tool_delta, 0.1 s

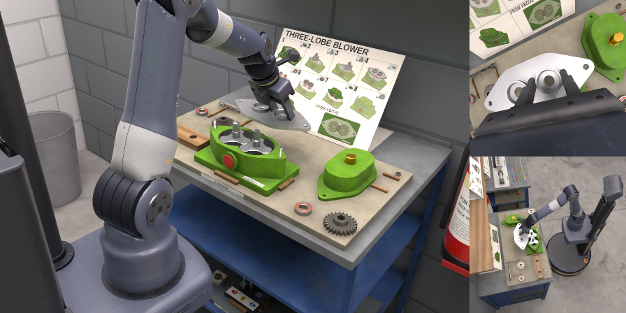R 128 521 1068, 38 87 32, 66 0 -75, 51. Base. Camera 685, 0 53 85, 100 0 0

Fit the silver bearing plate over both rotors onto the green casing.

R473503455501500499490 B500500500
